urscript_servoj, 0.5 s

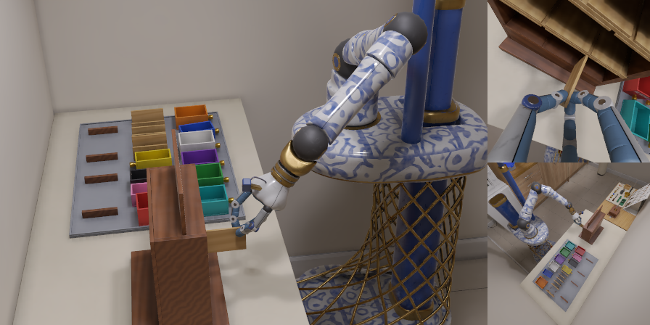R joints -102 56 -53 100 16 23 145, 419 444 922, 62 3 -78, 4 -100 -1, 0, tips 0 -10 146, 5 5 144, -5 5 144. Torso joints 558. Base. Camera 543 1784 1871, -9 -86 -50, -99 12 -3
servoj([-1.7822, 0.9695, -0.9314, 1.7464, 0.2849, 0.3930, 2.5343])
rq_move(254)
set_thumb([0.000, -0.010, 0.146])
set_index([0.005, 0.005, 0.144])
set_middle([-0.005, 0.005, 0.144])
set_torso([0.558])
set_base([0.000, 0.000, 0.0000])

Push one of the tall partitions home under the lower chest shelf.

servoj([-1.7610, 0.9717, -0.9249, 1.7315, 0.2850, 0.3926, 2.5244])
rq_move(228)
set_thumb([0.000, 0.011, 0.133])
set_index([-0.016, -0.009, 0.126])
set_middle([0.015, -0.008, 0.127])
